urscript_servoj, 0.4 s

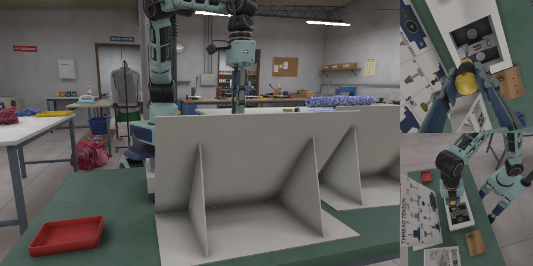R joints 46 26 50 90 -21 74 134, 517 -77 251, 0 0 -100, -80 59 0, 31. Torso joints 358. Base. Camera 960 -654 318, -71 68 -20, 69 72 0
servoj([0.7986, 0.4582, 0.8782, 1.5636, -0.3619, 1.2926, 2.3358])
rq_move(198)
set_torso([0.358])
set_base([0.000, 0.000, 0.0000])

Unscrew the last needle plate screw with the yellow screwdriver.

servoj([0.7251, 0.4238, 0.7641, 1.5621, -0.3020, 1.2808, 2.7158])
rq_move(255)
set_base([0.000, 0.000, -0.0001])
